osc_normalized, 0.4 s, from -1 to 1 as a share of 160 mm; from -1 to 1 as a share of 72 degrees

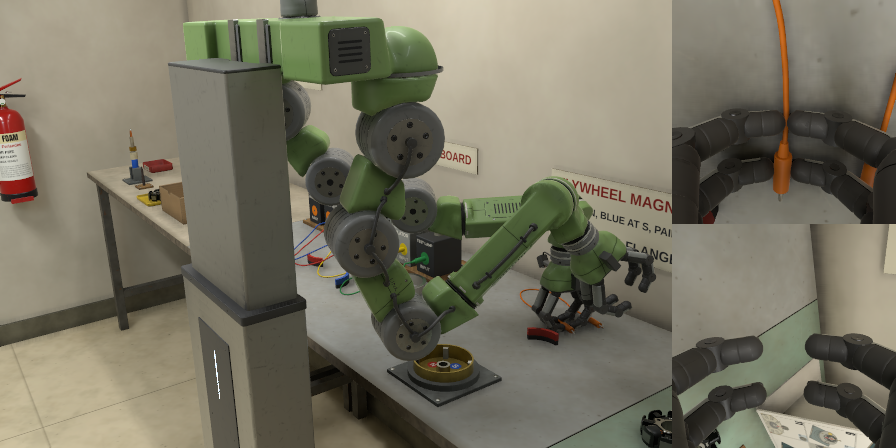R 477 -334 151, 62 -21 -76, 74 -17 65, 26, tips 18 -20 131, 18 21 131, -18 21 131, -18 -21 130. L 535 -135 -3, 0 0 -100, 97 -26 0, 1, tips 19 9 131, 18 -7 131, -18 -14 131, -18 12 131. Base. Camera -535 -1055 673, 48 82 -30, 85 -52 -5

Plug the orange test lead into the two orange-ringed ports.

[0.000, 0.000, 0.000, 0.000, 0.000, 0.000, 0.59, 0.000, 0.000, 0.000, 0.000, 0.000, 0.000, 0.000, 0.000, 0.000, 0.000, 0.000, 0.000, 0.000, 0.000, 0.000, 0.000, 0.000, 0.000, 1.00, 0.000, -0.055, -0.045, 0.000, 0.092, -0.070, 0.000, 0.105, -0.062, 0.000, -0.103, -0.061, 0.000, 0.000, 0.000]
